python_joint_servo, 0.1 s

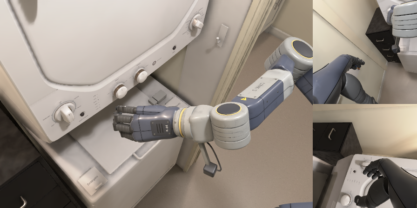R joints 49 100 -81 89 43 -72 8, 643 -331 1392, 33 -70 -64, 93 37 7, 59, tips 15 10 124, 21 84 125, 4 85 125, -12 85 122, -27 87 109. L joints -3 118 -64 80 74 -115 76, 424 -68 1492, 0 0 -100, -100 0 0, 96, tips 15 12 123, 21 -106 124, 4 -106 125, -13 -107 122, -28 -104 102. Torso joints 815. Camera 638 -12 1913, -7 -57 -82, -100 3 6
right.servo_j([0.855, 1.740, -1.407, 1.551, 0.745, -1.254, 0.148])
right.gripper.move(0.059)
right.move_thumb(0.015, 0.010, 0.124)
right.move_index(0.021, 0.084, 0.125)
right.move_middle(0.004, 0.085, 0.125)
right.move_ring(-0.012, 0.085, 0.122)
right.move_little(-0.027, 0.087, 0.109)
left.servo_j([-0.052, 2.053, -1.111, 1.388, 1.296, -2.016, 1.332])
left.gripper.move(0.096)
left.move_thumb(0.015, 0.012, 0.123)
left.move_index(0.021, -0.106, 0.124)
left.move_middle(0.004, -0.106, 0.125)
left.move_ring(-0.013, -0.107, 0.122)
left.move_little(-0.028, -0.104, 0.102)
torso.move(0.815)

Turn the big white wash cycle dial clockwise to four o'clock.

right.servo_j([0.737, 1.698, -1.528, 1.442, 0.540, -1.150, 0.128])
right.gripper.move(0.060)
right.move_thumb(0.015, 0.009, 0.124)
right.move_index(0.021, 0.084, 0.126)
right.move_middle(0.004, 0.084, 0.125)
left.servo_j([-0.053, 2.053, -1.111, 1.388, 1.296, -2.016, 1.333])
